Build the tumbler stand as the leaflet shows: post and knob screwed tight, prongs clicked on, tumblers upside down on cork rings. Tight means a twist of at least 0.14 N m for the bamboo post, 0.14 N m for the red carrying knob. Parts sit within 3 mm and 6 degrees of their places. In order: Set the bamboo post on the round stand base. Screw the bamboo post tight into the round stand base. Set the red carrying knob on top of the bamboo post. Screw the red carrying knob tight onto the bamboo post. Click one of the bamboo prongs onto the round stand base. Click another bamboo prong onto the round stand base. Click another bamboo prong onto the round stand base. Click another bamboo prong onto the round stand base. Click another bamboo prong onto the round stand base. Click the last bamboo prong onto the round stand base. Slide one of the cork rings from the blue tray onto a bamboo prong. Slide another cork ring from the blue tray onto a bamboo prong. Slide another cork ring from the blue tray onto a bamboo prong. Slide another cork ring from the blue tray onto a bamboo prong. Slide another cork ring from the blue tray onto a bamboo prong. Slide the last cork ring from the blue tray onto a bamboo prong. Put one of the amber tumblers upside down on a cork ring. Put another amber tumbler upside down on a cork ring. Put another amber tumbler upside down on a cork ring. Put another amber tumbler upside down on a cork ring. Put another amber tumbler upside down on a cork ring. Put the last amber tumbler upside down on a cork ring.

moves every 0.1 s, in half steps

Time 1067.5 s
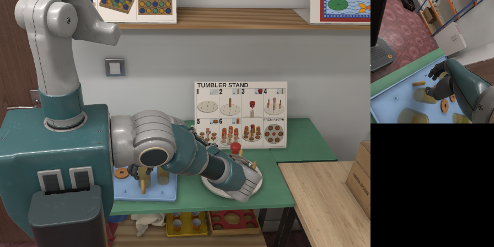C535 R466719486490598519411500455027t515526624i523568626m506567625r490540566l479539559e541671427

hold
R501524496
R502544493
R502546493
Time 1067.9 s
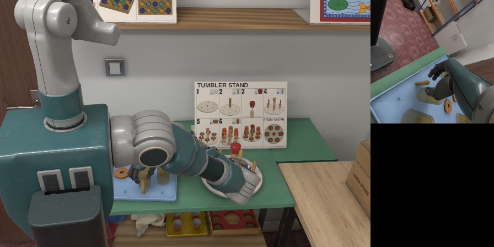C535 R466724485490598520410500455027t515526624i523568626m506567625r490540566l479539559e541672426

R499532496
R497518499
hold
hold
R499498496
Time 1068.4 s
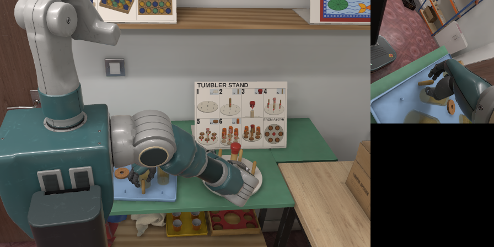C535 R466728485490598520410500455027t515526624i523568626m506567625r490540566l479539559e539673426

hold
hold
hold
R499500498t500505500i500493500m501495500
R499502498
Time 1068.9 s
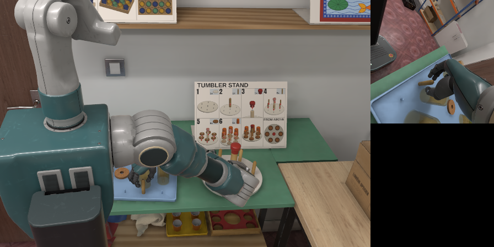C535 R466728485490598520410500455022t515528624i524565626m506565625r490540566l479539559e540673425

Rt500505500i500493499m500495500
Rt500504500i500493499m500495500
Rt500504500i500494500m500495500
Rt500504500m500495500
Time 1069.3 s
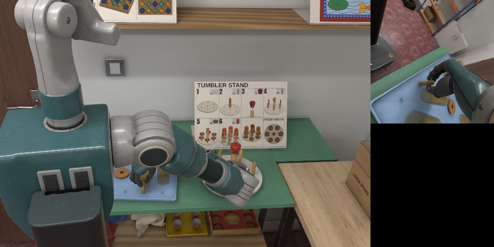C535 R466728485490598520410500456010t515533625i524557626m507559625r490540566l479539559e540673425

Rt500505500i500495500m500495500
Rt500500499i500500499m500495500
Rt500503499i500497499m500499499
R499498498t501508497i499496498m500497498r500500499l500500499
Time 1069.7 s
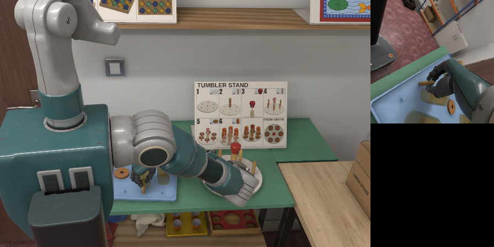C535 R466728485490598520410500456008t515533624i524556625m507556626r490540566l479539559e540673425

R499492498t501512497i499495499r500500497l501500497
R499482496m499496498
R497470497i499495498r500500497
R497462499i499494498r500500497l500500498
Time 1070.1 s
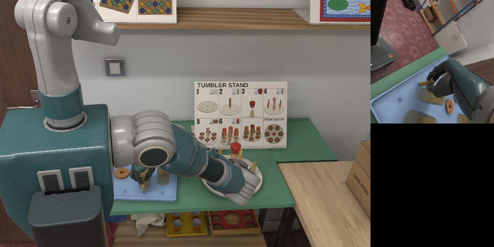C535 R466724485490598520410500455006t515535624i524555625m506557625r490540563l479539557e540672426

R497464499m500495498l500500498
R499472496500498500500r500500497l500500498
R499484496r500500497l500501498
Rt501510497l500501498
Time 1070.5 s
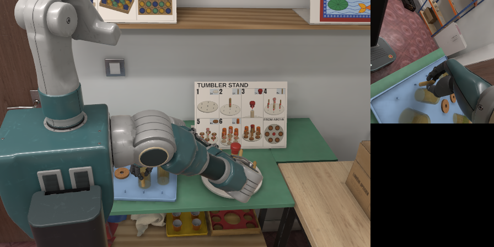C535 R466719485490598520411500455006t515535624i524555626m506557625r490540559l479540554e542670427

Rm500495497r500501497l500501498
Rl500501498
R501498497500504500500t501511497i498494498
R516488498500520500500r499501499l500501499e517492477
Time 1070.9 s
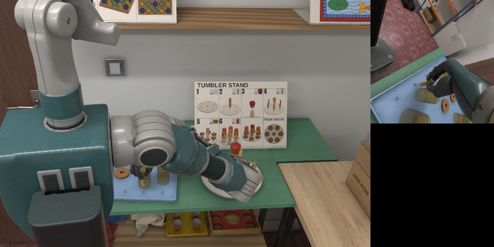C535 R467719485490598520410500457005t515535624i524555626m506557625r491541557l478541552e542670427

R539478501500538500500l500501499
R575480503499546498500r499501499
R604488506497548499500
R617494507498550501500
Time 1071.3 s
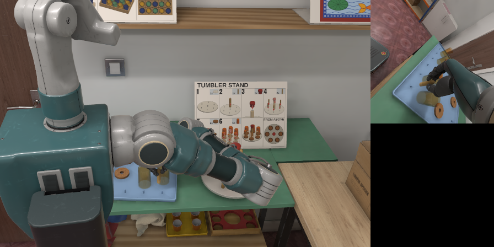C535 R484715487497598520401499488005t515535624i524555626m506557625r490542556l478542551e552662417

R620498509498552501500t501512496i498493497m499494497r500501500e548438432
R618498511498552501500e535450437
R617498514498550501500e522464443
R614498521500550500500
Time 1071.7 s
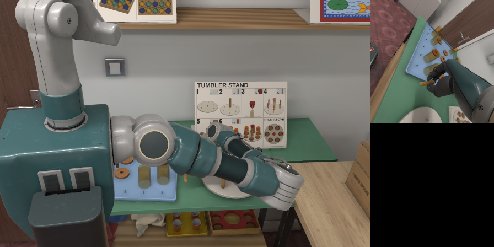C535 R509715490502598519403497525005t515536624i524555625m506556625r490543556l478542551e560652404

R604498531499554498500
R584500540499558498500
R564500550499558498500
R545500567499554498500
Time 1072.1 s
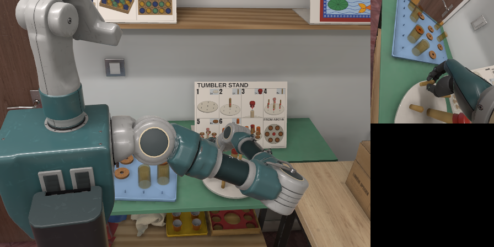C535 R527715499509598516421497561005t515536624i524555625m506556625r490543556l478542551e560651400

R530502580501548497500
R516512571501540497500
R507522544501532497500
R500516517501518497500
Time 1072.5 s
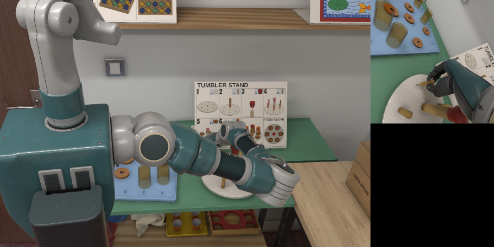C535 R531718511513598513439498579005t515536624i524555625m506556625r490543556l478542551e558654408

hold
hold
R497500497
hold
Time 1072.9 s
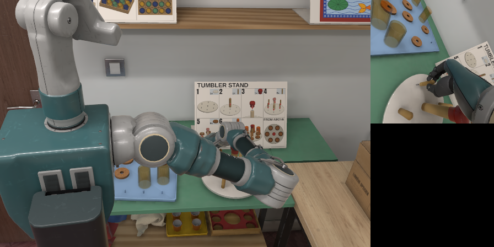C535 R531718511514598513440498580005t515536624i524555625m506556625r490543556l478542551e558655408

hold
hold
R497498497
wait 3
R496506495
R495512493
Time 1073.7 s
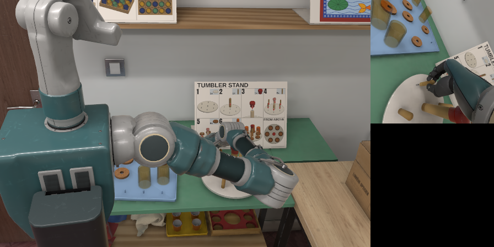C535 R531719511513598513440498580005t515536624i524555625m506556625r490543556l478542551e558655408

R495514493
R499510496
R499510498
R499512498
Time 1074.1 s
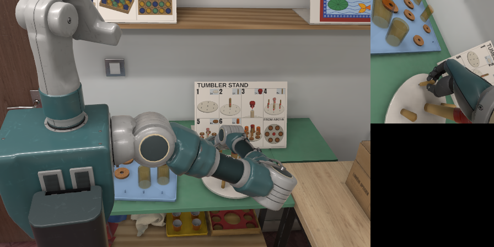C535 R531722511514598513440498580005t515536624i524555625m506556625r490543556l478542551e557656408

hold
R497502497
hold
hold
hold
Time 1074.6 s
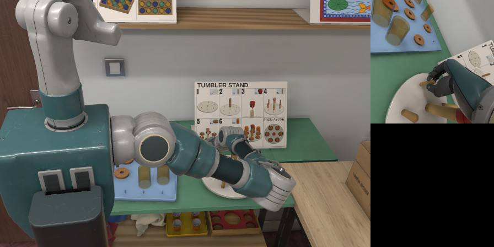C535 R530723511514598513440498580005t515536624i524555625m506556625r490543556l478542551e557657408

R497504497t500512496m500495498
R499512496
R499514498
R499510498
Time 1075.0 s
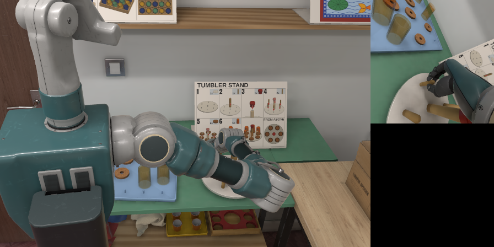C535 R530725511513598513440498580005t514536624i524555625m506557625r490543556l478542551e556658408

R499508496
R497510497
hold
hold
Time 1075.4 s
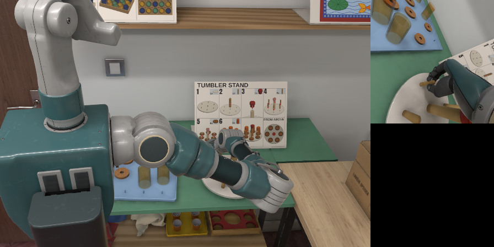C535 R531725511514598514440497580005t514535624i523554625m506556625r490543556l478542551e556659408

R499504496
R499500496
R497498497
R497496497
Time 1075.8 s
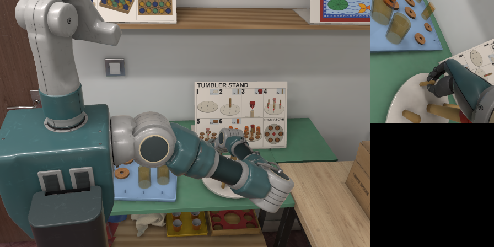C535 R531725511514598513440498580005t514535624i523554625m506557625r490543556l478542551e556658408

hold
R497496497
Rt502513496m500494498
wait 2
Rt501507498i499497499m500497499
R497494497t499500500i500499500m500500499
R497476497t500499500i500501500m500501500
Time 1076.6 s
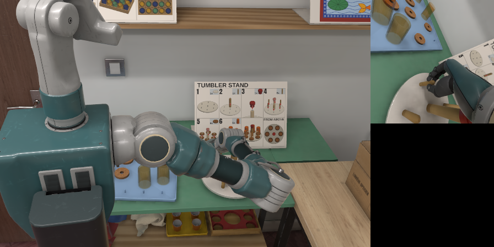C535 R531725511514598513440498580006t514535624i524555625m506557626r490543556l478542551e556658408

R493454498t500499500i500502500m500502500
R473452507499500503500t500498500i500503500m500502500
R448468521495500504500t500496500i500506500m500504500r500499501l500499501
R420492537492502507500t501491500i500511500m500509500r500498504
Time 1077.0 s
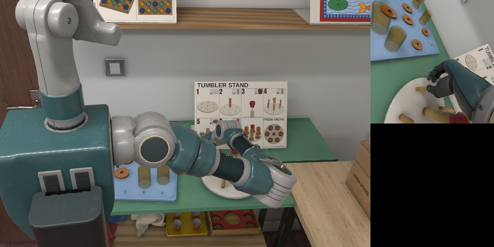C535 R525717513512599512440498580012t513532624i524558625m506560626r490543556l478542551e557656411

R401510545491502510500t501487500i500516500m500514500l501498505
R390518549489502512500t501484500i500518500m500517500r500499507l501499503
R390516549491500510500t501482500i500518500m500518500l501499506
R389516547491500510500t500481500i500518500m500518500r500500504
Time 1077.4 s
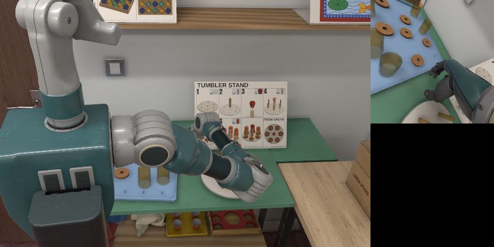C535 R504720523505600504441499580048t515515625i524578625m506579626r490540563l479540555e545668425

R393520544493500509500t500487500i500513500r500500502l500499504
R400530542r500500502
R415542534
R447550519
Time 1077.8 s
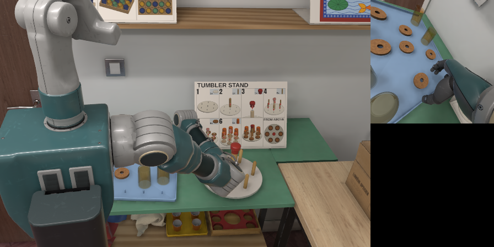C535 R484726532501600500441500580073t515502625i524591625m506591626r490540566l478539559e530676437

R479550505
R497532497
hold
R499500496
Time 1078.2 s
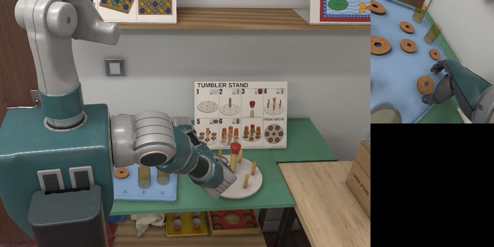C535 R481733533500600500441500581074t515502625i524591625m506591626r490540566l478539559e526678437

hold
hold
hold
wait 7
R499514498
